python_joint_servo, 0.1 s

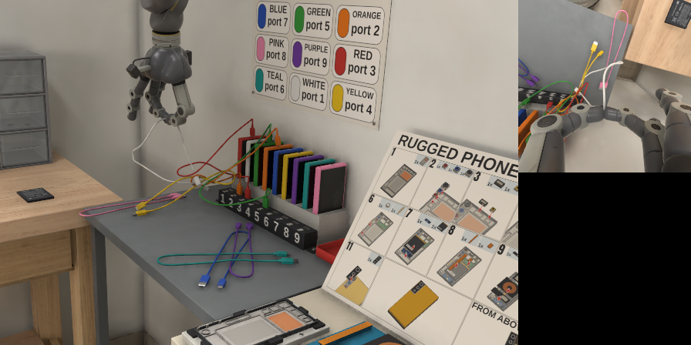R joints 39 70 68 93 126 -68 165, 696 73 198, 15 12 -98, 14 98 14, 0, tips 0 -12 157, 30 95 176, 0 6 160, -30 94 176. Torso joints 919. Base. Camera -263 -810 473, 80 53 -29, 56 -83 4
arm.servo_j([0.678, 1.230, 1.193, 1.621, 2.204, -1.182, 2.872])
arm.gripper.move(0.000)
arm.move_thumb(0.000, -0.012, 0.157)
arm.move_index(0.030, 0.095, 0.176)
arm.move_middle(0.000, 0.006, 0.160)
arm.move_ring(-0.030, 0.094, 0.176)
torso.move(0.919)
base.move(0.000, 0.000, 0.000)

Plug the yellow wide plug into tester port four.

arm.servo_j([0.674, 1.210, 1.195, 1.619, 2.232, -1.189, 2.868])
arm.move_thumb(0.000, -0.003, 0.152)
arm.move_middle(0.000, -0.008, 0.151)
arm.move_ring(-0.030, 0.095, 0.176)
torso.move(0.918)
